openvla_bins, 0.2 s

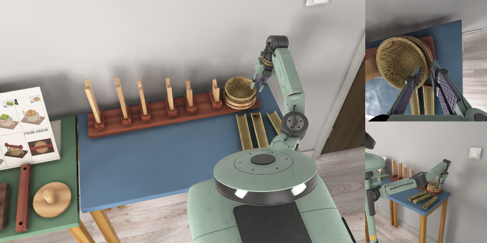R 335 -164 1686, -19 61 77, 98 10 16, 23. Base. Camera 1341, -5 -61 -79

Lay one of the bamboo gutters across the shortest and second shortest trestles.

134 132 115 127 128 123 49 128 128 128
